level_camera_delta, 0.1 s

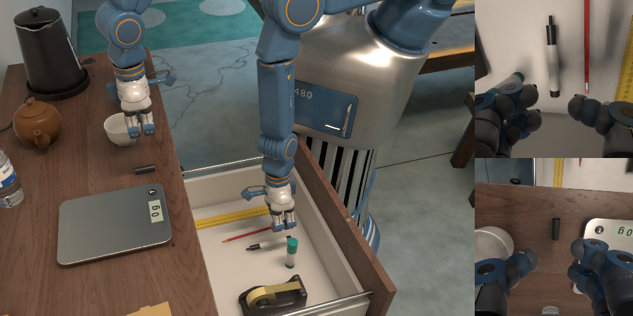R -213 544 722, 0 100 0, 28 0 -96, 30, tips 0 -27 115, 15 26 117, -15 26 117. L 97 828 690, 4 99 -17, -27 17 95, 25, tips 0 25 108, 15 -23 109, -15 -23 109. Camera 919, 0 67 74, 100 1 0

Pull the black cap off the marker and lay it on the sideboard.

R500500500500500500501t500500500i500501500m500501500 L496453508500500500501t500501500i500500500m500500500
